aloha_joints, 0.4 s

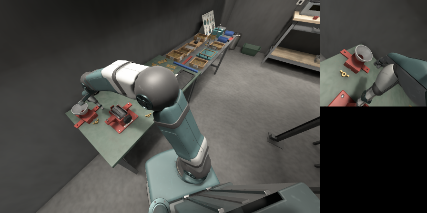R joints -43 24 93 28 -1, 503 426 148, -1 -2 -100, 73 68 -2, 96, tips 16 -13 123, 21 106 124, 4 106 126. Torso joints 504. Base. Camera 12 154 648, 59 -15 -79, -25 -97 0
[-0.742, 0.416, 1.617, 0.482, -0.013, 1.00, 0.016, -0.013, 0.123, 0.021, 0.106, 0.124, 0.004, 0.106, 0.126, 0.504, 0.000, 0.000, 0.000]

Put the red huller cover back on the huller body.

[-0.816, 0.656, 1.251, 0.592, -0.019, 1.00, 0.016, -0.013, 0.123, 0.022, 0.106, 0.125, 0.004, 0.106, 0.126, 0.504, 0.000, 0.000, 0.000]
